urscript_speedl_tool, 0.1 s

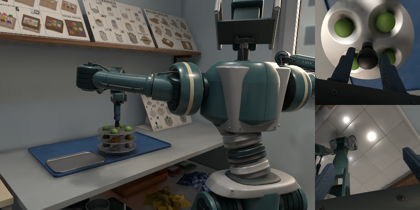R 603 148 1190, 0 100 0, 97 0 26, 110. L -190 239 1151, 0 100 0, -32 0 95, 40. Base. Camera 419, 0 15 99, 100 -2 0

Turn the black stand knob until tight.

speedl(in_tool([0.000, 0.000, 0.000, 0.00, 0.00, 0.00]), a=5) # right
rq_move(0) # right
speedl(in_tool([0.004, -0.002, 0.002, -0.03, -0.02, -2.21]), a=5) # left
rq_move(161) # left
set_base([0.000, 0.000, 0.00])
